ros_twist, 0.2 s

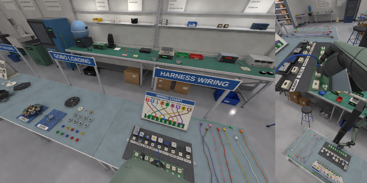R -18 -297 873, -4 -63 -78, -100 7 0, 1, tips 20 42 149, 23 71 150, 9 54 76, -14 51 68. Base. Head -68 42. Camera 61 -77 1740, 27 -69 -67, -93 -37 0

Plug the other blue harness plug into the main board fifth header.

twist: {linear: {x: 0.034, y: -0.012, z: -0.043}, angular: {x: 0.00, y: 0.00, z: 0.00}}
gripper: {position: 0.000}
thumb: {thumb_x: 0.000, thumb_y: 0.000, thumb_z: 0.000}
index: {index_x: 0.000, index_y: 0.000, index_z: 0.000}
middle: {middle_x: 0.000, middle_y: 0.000, middle_z: 0.000}
ring: {ring_x: 0.000, ring_y: 0.000, ring_z: 0.000}
cmd_vel: {linear: {x: 0.000, y: 0.000}, angular: {z: 0.00}}
head: {pan: 0.00, tilt: 0.00}
